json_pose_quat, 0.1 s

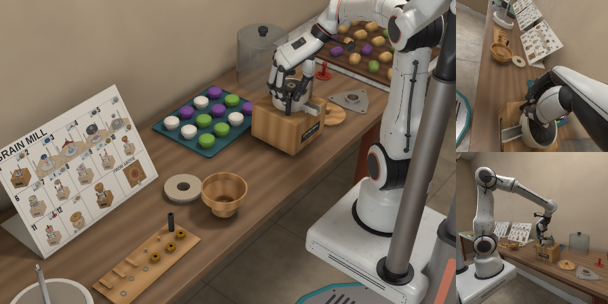R 469 -120 195, 1 3 -100, 57 82 3, 16, tips 22 48 176, 34 86 178, 9 85 177, -14 61 80, -32 59 72. Base. Camera -419 1211 1275, 50 -59 -63, -76 -65 1
{"arm": {"position": [0.469, -0.120, 0.195], "rotation": [0.002, -0.296, -0.955, -0.016], "gripper": 0.016, "thumb": [0.022, 0.048, 0.176], "index": [0.034, 0.086, 0.178], "middle": [0.009, 0.085, 0.177], "ring": [-0.014, 0.061, 0.080], "little": [-0.032, 0.059, 0.072]}, "base": [0.000, 0.000, 0.000]}

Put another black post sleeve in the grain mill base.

{"arm": {"position": [0.469, -0.119, 0.201], "thumb": [0.021, 0.048, 0.176], "index": [0.034, 0.085, 0.178], "middle": [0.009, 0.084, 0.177]}}
